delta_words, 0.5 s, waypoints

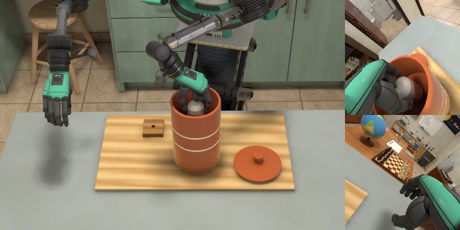R -373 1176 1261, -1 98 -21, -3 -21 -98, 50, tips 15 14 124, 21 79 125, 4 79 125, -12 80 121, -28 82 109. L 18 1162 1266, 0 100 0, -99 0 11, 29, tips 15 -16 124, 15 -78 126, 7 -44 74, -10 -40 66, -21 -39 60. Base. Camera 1398, -3 68 73, 100 4 0

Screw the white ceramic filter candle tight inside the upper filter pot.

R right 0 close 1t500501500i500500500m500500500r500500500l500500501 L up 1 cw 55 close 17t502478496i503523495m500500495r500500495l501500495 B500500500
